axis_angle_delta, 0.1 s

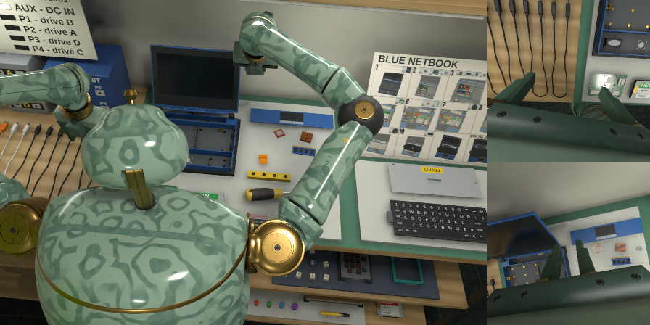R 627 -170 1069, 46 1 -89, 2 -100 0, 25. L 391 211 1008, 9 -2 -100, -17 -98 0, 110. Base. Camera -261 -186 1842, 60 2 -80, 8 -100 3

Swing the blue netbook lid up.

right position: 0.1 -0.2 0.1; rotation: -0.25 -0.59 -0.77 1.0
left position: 0.0 0.0 0.0
base: 0.0 0.0 0.0
